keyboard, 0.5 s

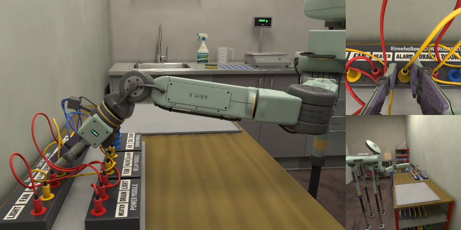R -250 285 625, -72 69 -7, -9 0 100, 23. Base. Camera 357, 0 27 96, 100 0 0

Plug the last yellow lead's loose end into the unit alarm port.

> d41 r52 w4
